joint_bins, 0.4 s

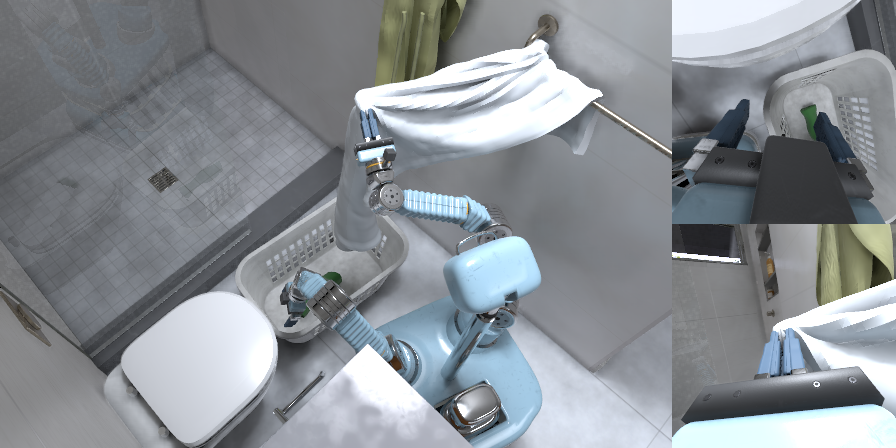R joints -45 29 26 63 52 -73 75, 513 61 1147, 91 -19 37, -21 -98 1, 7. L joints -6 12 -23 135 -66 34 114, 381 386 455, 9 33 -94, 97 -26 0, 94. Torso joints 173. Camera -328 546 2301, 44 -21 -87, -42 -91 0

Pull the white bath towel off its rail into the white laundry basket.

130 151 134 116 124 157 147 14 128 128 128 128 128 128 128 255 128
